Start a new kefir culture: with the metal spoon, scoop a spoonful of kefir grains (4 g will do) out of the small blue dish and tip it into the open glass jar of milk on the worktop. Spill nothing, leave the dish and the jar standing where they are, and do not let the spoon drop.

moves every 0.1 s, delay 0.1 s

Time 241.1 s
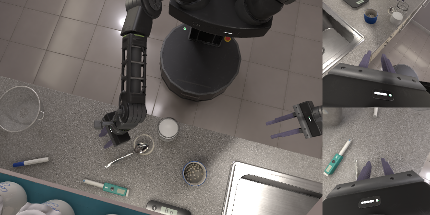C577 R447734268451584475455500589037e488667369 L599714277436574482473499596037e633630367

R513496486500486500500
R517495481500482499500
R518496478501479499500
R519499478500478500500
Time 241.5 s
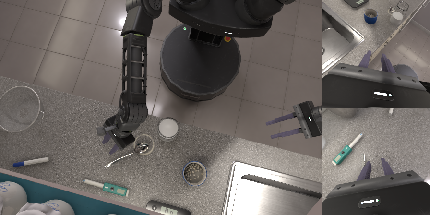C577 R453732261459584466436500577037e488668369 L599714277436574482473499596037e633630367

R519502479500479500500
R516503482500482500500 L500499502
R513503486500486499500
R506501493500492500500
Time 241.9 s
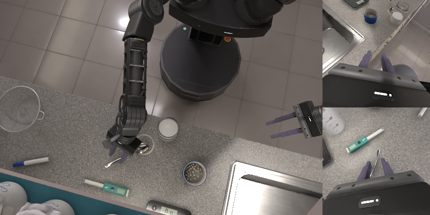C577 R462734251472585455415500553037e490674366 L599715277436574482473499596037e633630367

R502499499
R500499502499500500500
R500499502
hold
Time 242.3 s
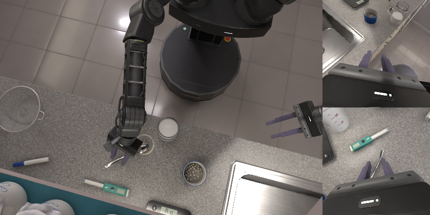C577 R462734251473585454414500551037e490674366 L599714278436574482473499596037e633630367

hold
R500501501
R500503501
R500504501
R499504501
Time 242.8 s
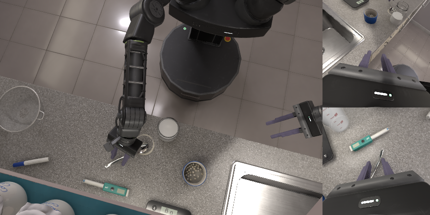C577 R462735250473585454414500551037e490674366 L599715277436574482473499596037e633630367

R499504501
R500504501
R500504501
R500504501
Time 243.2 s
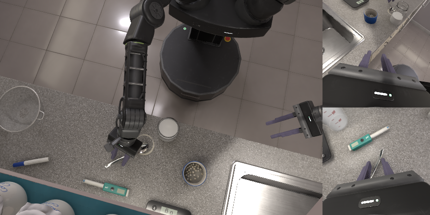C577 R462737250473585454414500551037e490675366 L599715277436574482473499596037e633630367

R500504501
R500505502
R500505502
R500504502
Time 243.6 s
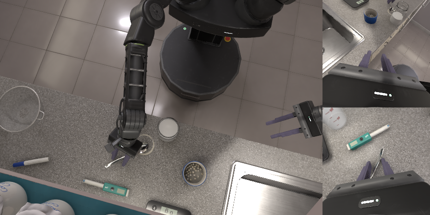C577 R462740250473585454414500551037e490676365 L599715277436574482473499596037e633630367

R501504501
R501506501
R500499501
hold
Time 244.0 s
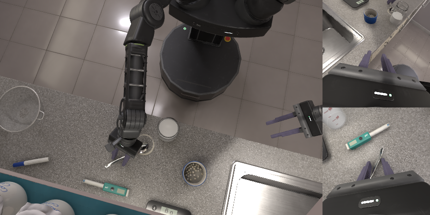C577 R462740250472584454414500551037e490677365 L599714278436574482473499596037e633630367

hold
hold
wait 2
R501499502500500500463
hold
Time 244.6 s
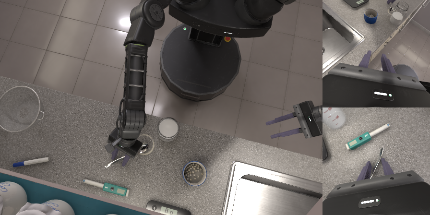C577 R462740250473585454414500551037e490677365 L599715277436574482473499596037e633630367

hold
hold
hold
R500500502
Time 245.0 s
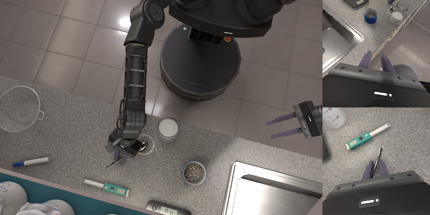C577 R462740250472585454414500551011e490676365 L599714278436574482473499596037e633630367

hold
hold
hold
hold
R499490505
